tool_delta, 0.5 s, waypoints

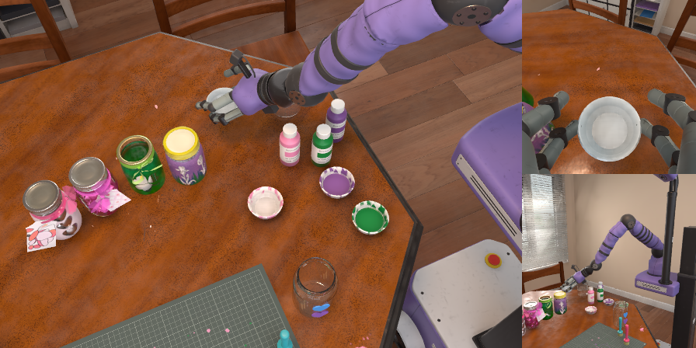R -119 831 702, -68 60 43, 54 0 84, 84, tips 18 -50 147, 18 50 147, -18 39 148, -18 -40 147. Camera 948, -4 85 52, 100 4 0

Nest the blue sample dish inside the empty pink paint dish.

R479435398520500485501t500499500i500501500m500494499r500506500
